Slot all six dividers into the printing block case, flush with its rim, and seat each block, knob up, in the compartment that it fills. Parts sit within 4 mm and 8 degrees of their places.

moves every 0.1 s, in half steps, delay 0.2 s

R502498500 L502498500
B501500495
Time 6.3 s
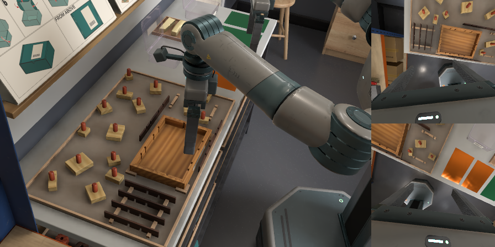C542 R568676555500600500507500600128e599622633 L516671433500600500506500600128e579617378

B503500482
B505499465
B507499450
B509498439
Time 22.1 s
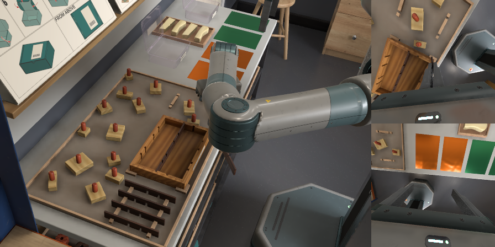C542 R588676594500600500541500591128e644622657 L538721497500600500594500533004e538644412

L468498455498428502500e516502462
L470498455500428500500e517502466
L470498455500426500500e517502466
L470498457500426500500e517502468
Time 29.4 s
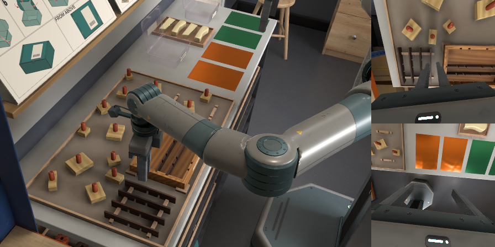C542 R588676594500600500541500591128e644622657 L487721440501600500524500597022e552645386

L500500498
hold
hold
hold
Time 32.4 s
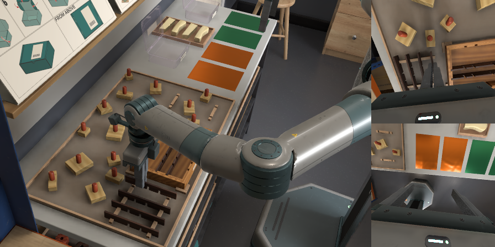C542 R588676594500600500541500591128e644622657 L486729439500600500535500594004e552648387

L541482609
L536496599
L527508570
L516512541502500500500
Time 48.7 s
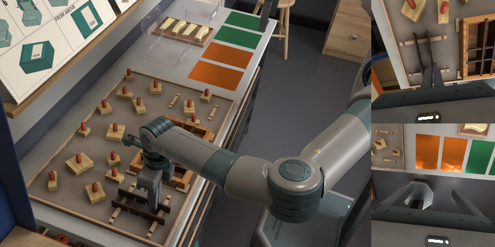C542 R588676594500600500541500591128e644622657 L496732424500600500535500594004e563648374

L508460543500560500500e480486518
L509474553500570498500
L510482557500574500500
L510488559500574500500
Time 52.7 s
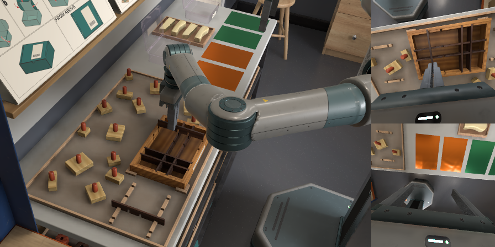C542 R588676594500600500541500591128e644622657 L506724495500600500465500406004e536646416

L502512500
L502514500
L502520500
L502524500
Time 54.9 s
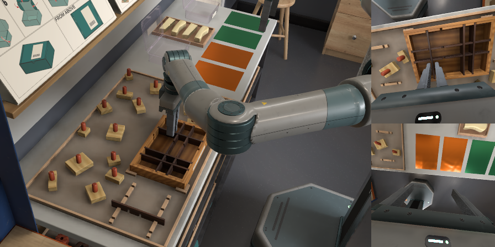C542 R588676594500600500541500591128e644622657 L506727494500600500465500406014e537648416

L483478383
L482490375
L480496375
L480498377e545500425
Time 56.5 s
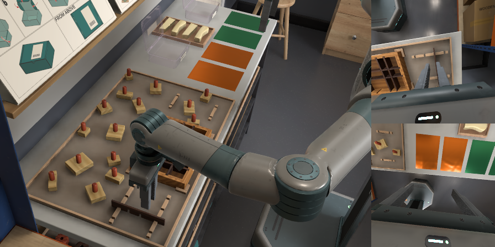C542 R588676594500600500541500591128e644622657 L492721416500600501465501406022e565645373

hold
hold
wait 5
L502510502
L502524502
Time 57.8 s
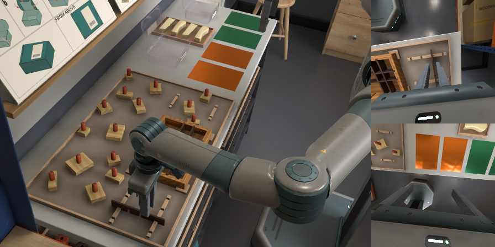C542 R588676594500600500541500591128e643622657 L492727415500600500465500406022e565646372

L502520500
L502508500
hold
hold
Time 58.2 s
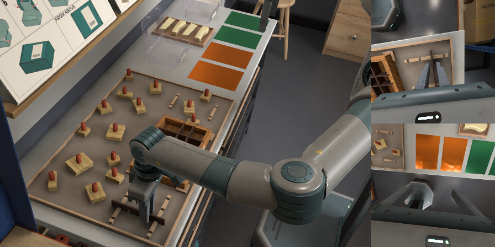C542 R588676594500600500541500591128e643622657 L492733415500600500465500406022e564648373

hold
L502498502498500500478
hold
hold
hold
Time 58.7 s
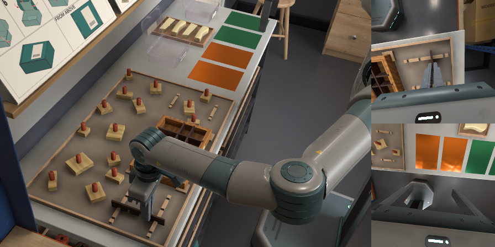C542 R588676594500600500541500591128e644622657 L492733415500600500465500406004e564648373

L502496500
L502488500
L504474502500498500500
L505456510500490502500
L506444520500478502500
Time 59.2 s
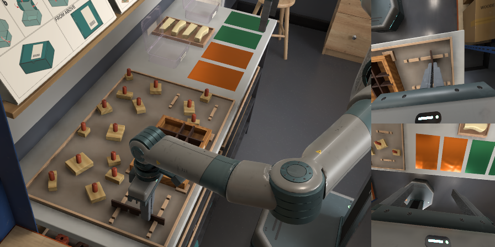C542 R588676594500600500541500591128e643622657 L492733415500600500465500406004e564648373

L507448531500458500500
L508460543500440500500e481486514
L509474553500430500500e480488520
L509482555500426500500e478492520
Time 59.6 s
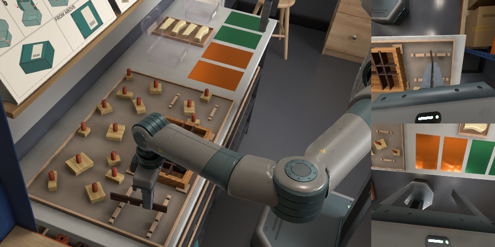C542 R588676594500600500541500591128e644622657 L492724419500600500482500402004e564646373

L512488559502426500500e476496522
L512492557502426500500
L512494559502426500500
L512496559500426500500
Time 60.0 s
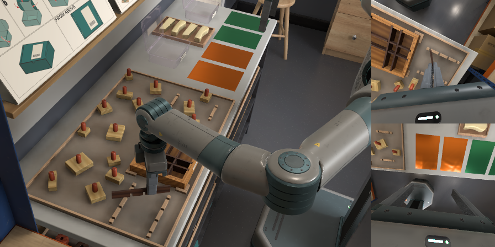C542 R588676594500600500541500591128e643622657 L494721429500600500527500404004e561644376

L512496559500426500500
L512496559500426500500
L512498559500424500500e473498531
L512498559500424500500e473498531
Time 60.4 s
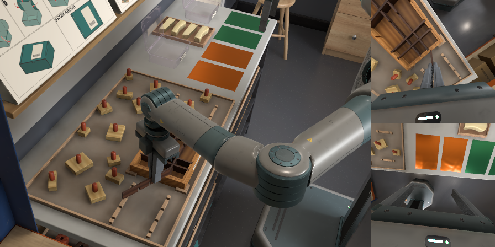C542 R588676594500600500541500591128e643622657 L496721439500600500567500426004e558645380

L512498559502426500500e473498531
L510498559502426500500e473500533
L510496559500426500500e473500535
L512496559500426500500e473500537
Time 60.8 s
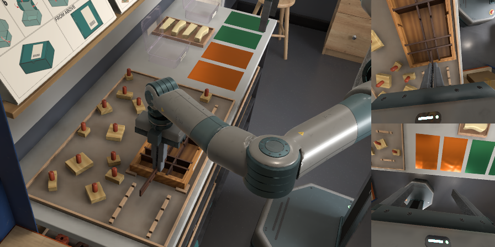C542 R588676594500600500541500591128e643622657 L497721450500600500593500464004e553644385

L512496559500426500500e473500537
L512496557500426500500e476498539
L512498557500426500500
L512498559500426500500
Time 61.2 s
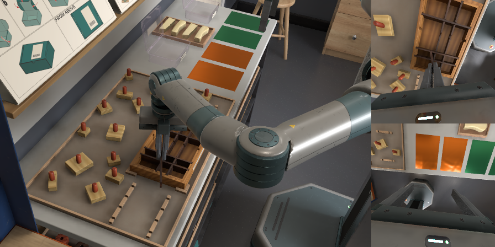C542 R588676594500600500541500591128e643622657 L499721460500600500599500510004e549644391

L512498559502424500500
L512498559502424500500
L510498557500426500500
L510500559500426500500e474500547
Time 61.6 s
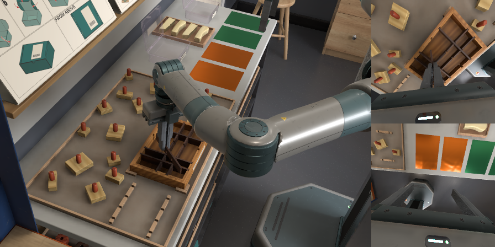C542 R588676594500600500541500591128e644622657 L501721471500600500584500554004e545644397

L509502555500428500500e476498544
L511504551500434500500e480498542
L510506537500452500500
L506510524500470502500
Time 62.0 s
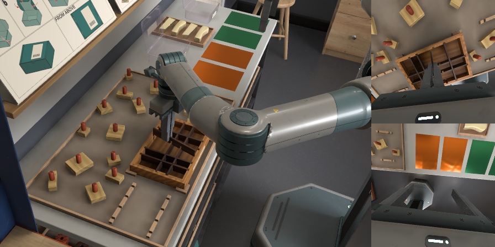C542 R588676594500600500541500591128e644622657 L502722481500600500552500586004e541644405

hold
L502504504
hold
hold
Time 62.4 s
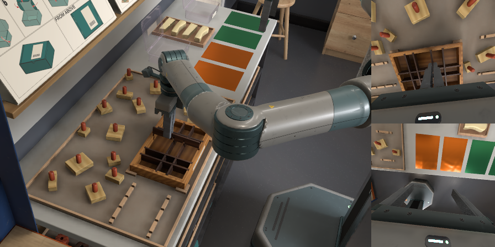C542 R588676594500600500541500591128e644622657 L503723485499600500536500593004e539645409

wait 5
L502500500500498498500
L502502498
L502506498
L502508500
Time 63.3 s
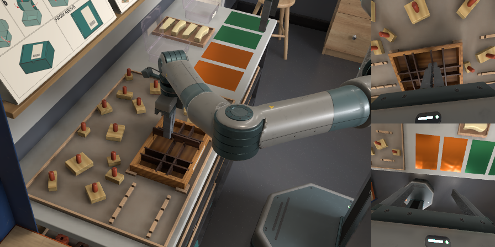C542 R588676594500600500541500591128e644622657 L503724485500600500535500594004e539645409

L502512500
L502514500
L502520500
L504524500
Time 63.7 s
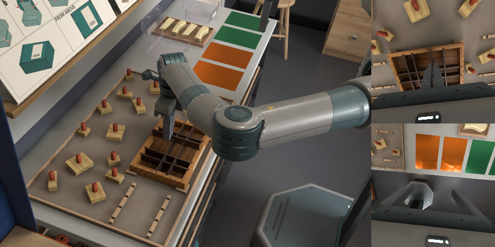C542 R588676594500600500541500591128e644622657 L503726485501600500535500594004e539646409

L504524500
L502520500
L500512500
L502506500
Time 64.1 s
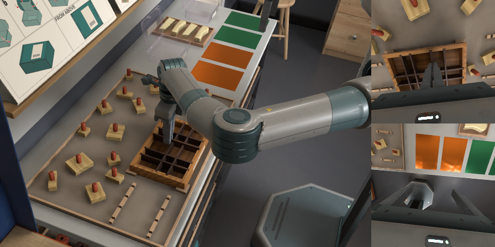C542 R588676594500600500541500591128e644622657 L503730485501600500535500594004e539648409

hold
hold
L502500500500500500510
hold
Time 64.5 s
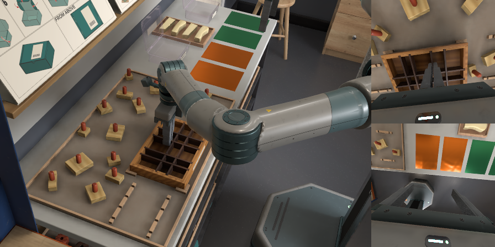C542 R588676594500600500541500591128e644622657 L503731485500600500535500594004e539649409

hold
hold
L502492500
L502482500
L507466505
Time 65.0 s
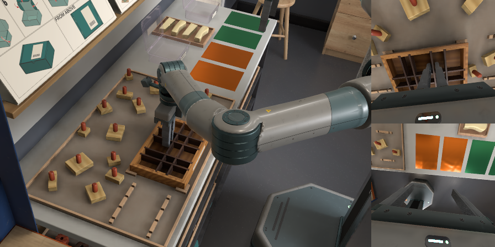C542 R588676594500600500541500591128e644622657 L503732485500600500535500594014e539649409

L513448515
L530442537500502500500
L548452564500504500500e482476540
L567470586500506500511e478480560
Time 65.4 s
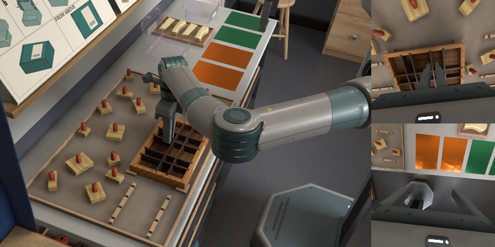C542 R588676594500600500541500591128e644622657 L504727486500600500535500594014e539647409

L574484597500506500500
L571496594500506500500
L564500582500506500500
L550504563
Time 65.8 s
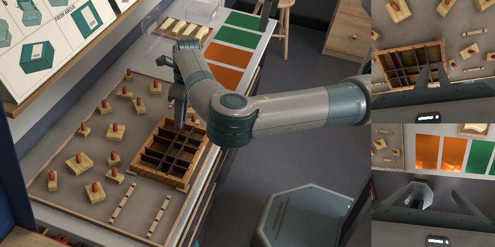C542 R588676594500600500541500591128e644622657 L514721500500600500538500593025e536643418

L534506543
L520506524502502500500
L511504511
hold
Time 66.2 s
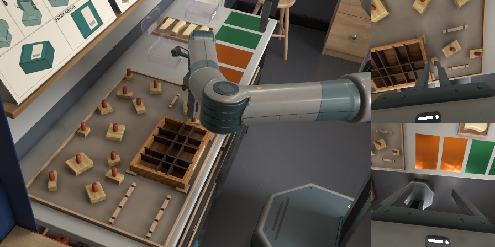C542 R588676594500600500541500591128e643622657 L523721512500600499540501592025e533644428

hold
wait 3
L500500496
hold
hold
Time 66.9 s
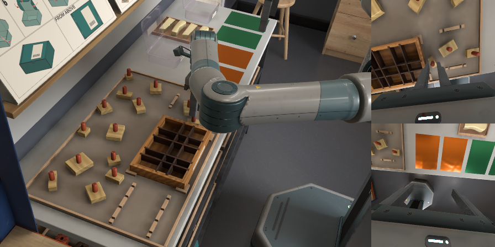C542 R588676594500600500541500591128e644622657 L525722514500600500541500591025e533645429

hold
hold
L502510500
L502522498
L502530498
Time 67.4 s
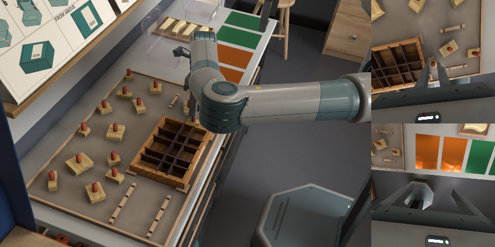C542 R588676594500600500541500591128e644622657 L524722513500600500541500591025e533645429

L502530500
L502522500
L502514500
hold
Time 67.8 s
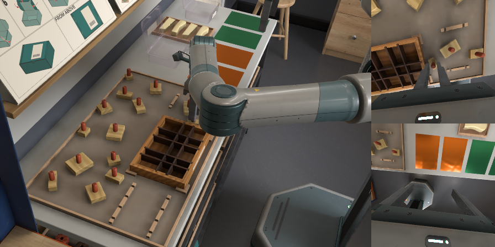C542 R588676594500600500541500591128e644622657 L524727513500600500541500591025e533648429

hold
hold
L502498500500500500475
hold
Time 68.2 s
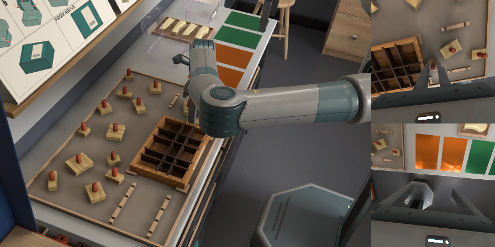C542 R588676594500600500541500591128e644622657 L524729513500600500541500591025e533649429

hold
hold
L502496498
L502486498
L502472498
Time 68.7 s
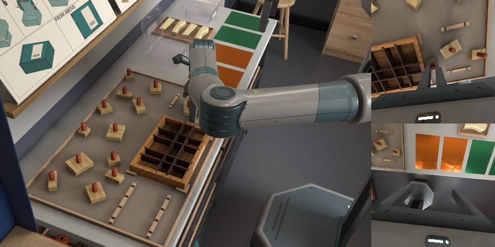C542 R588676594500600500541500591128e644622657 L524729513500600500541500591013e533649429

L499446494e498466498
L499424486500502500500
L494416454500508500500
L490426421500514500500
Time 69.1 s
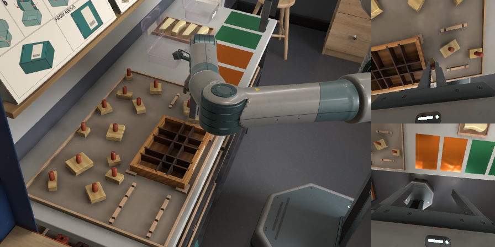C542 R588676594500600500541500591128e644622657 L524723513500600500541500591013e533646429

L484452391500518500500
L482478375498518500500
L479494367498518498500
L479498365498518500500e552500395
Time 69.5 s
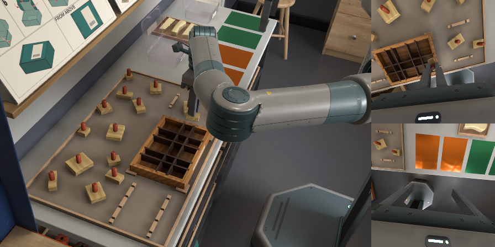C542 R588676594500600500541500591128e644622657 L522711498499600501548500588013e536640417

L479500365498518500500e557498398
L482502371498518500500
L485516389498516500500
L488534413500512500500
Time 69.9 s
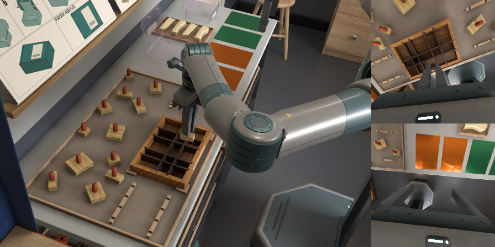C542 R588676594500600500541500591128e644622657 L517711474500600500558500581013e546640397

L493540446500508500500
L498534476
L502520496
hold
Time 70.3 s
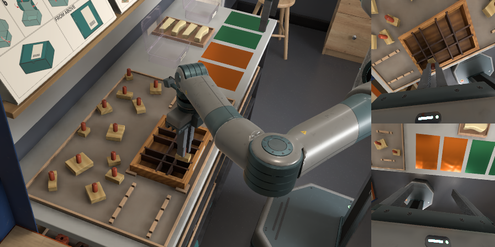C542 R588676594500600500541500591128e644622657 L515717460500600501564499577013e554643385

L502500502
hold
hold
hold
hold
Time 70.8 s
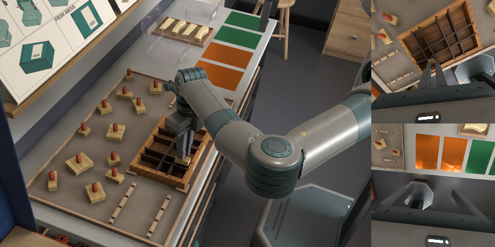C542 R588676594500600500541500591128e643622657 L515719460500600500564500577013e554644384

hold
hold
L502498502
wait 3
L502498502
L502502502
L502506502
L502512502
L502518502
L504522502
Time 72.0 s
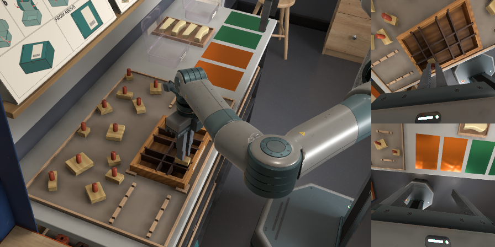C542 R588676594500600500541500591128e643622657 L515720460500600500564500577013e554644384

L502526500
L502526500
L502522500
L502512500
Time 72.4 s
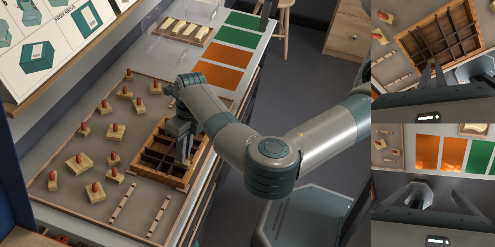C542 R588676594500600500541500591128e643622657 L515724460500600500564500577013e553646385

L502504500
hold
hold
L502500500500502500510
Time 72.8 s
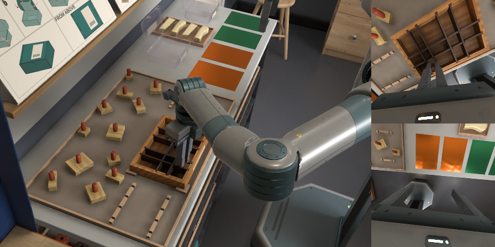C542 R588676594500600500541500591128e643622657 L515727460500600500564500577013e553647385

hold
hold
hold
L502492500
L502484500
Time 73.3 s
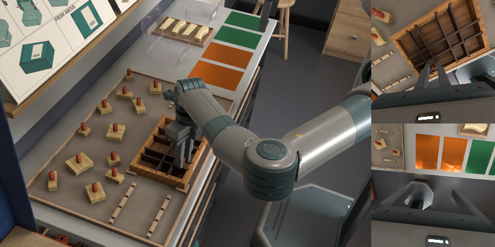C542 R588676594500600500541500591128e643622657 L515727460500600500565500576023e553647385

L498468500
L492450501500500502500
L468446503502504504500e495478509
L432460506507508507500e487484515
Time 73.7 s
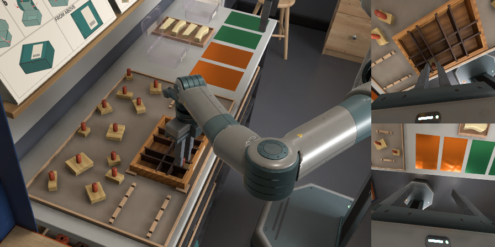C542 R588676594500600500541500591128e643622657 L515724460500600500565500576023e553646385

L402478509509514511506e480492526
L386492509511516513500e477502530
L382496509511516513500e473508535
L382496509511516513500e473508537
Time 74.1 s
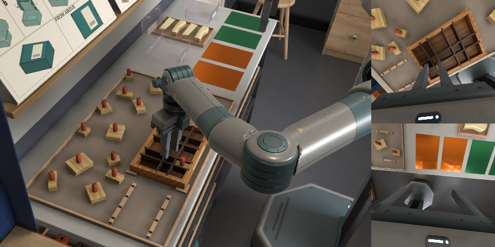C542 R588676594500600500541500591128e643622657 L504718461497600504568499573030e552643387

L382498509511516515500e472508541
L382498509513516515500
L391502510511514513500
L406506507511512511500
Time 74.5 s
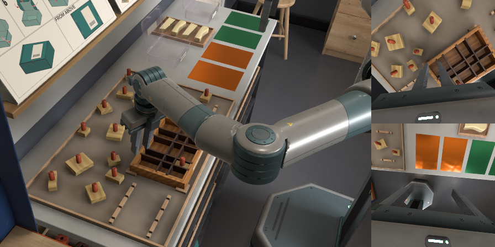C542 R588676594500600500541500591128e643622657 L480718463490599513576499565029e548644393

L430514507507508509500
L458516504505506508500
L482516502
hold
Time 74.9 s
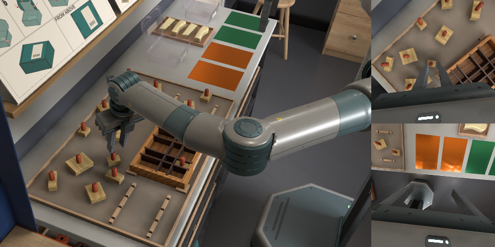C542 R588676594500600500541500591128e644622657 L464719465486597520580499560029e543647400

hold
hold
L502510500
L502522500
L502530500
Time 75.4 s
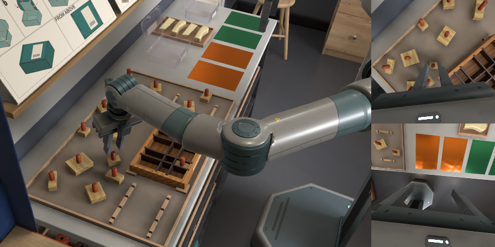C542 R588676594500600500541500591128e644622657 L463721465485597521581500559029e543648402

L502530500
L502520500
L502512502
L502504502
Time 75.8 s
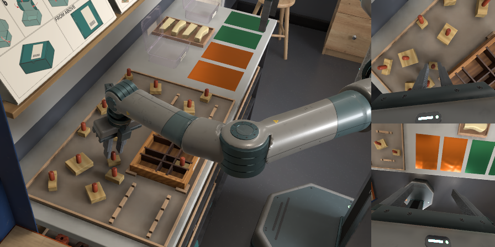C542 R588676594500600500541500591128e644622657 L463725465485597520581500559029e543651402

hold
hold
L502496500502498500471
hold
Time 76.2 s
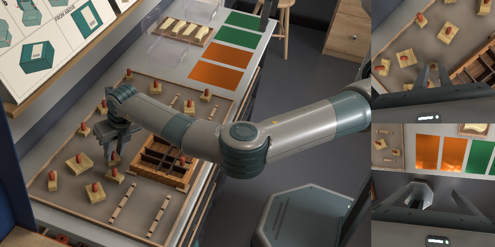C542 R588676594500600500541500591128e644622657 L463728465485597520581500559029e543652402

L502496500500500500500
hold
hold
L502486500
